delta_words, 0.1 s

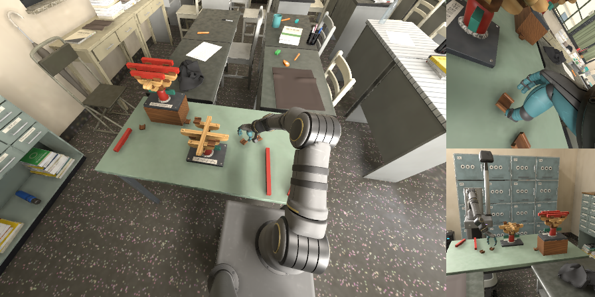R 118 706 535, 1 100 1, -72 0 70, 48, tips 13 9 104, 18 70 105, 4 70 105. Base. Head 10 57. Camera 763, 0 84 55, 100 0 0

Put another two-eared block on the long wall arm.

R down 3 tipaway 0 open 1t500500500i500500500m500500500
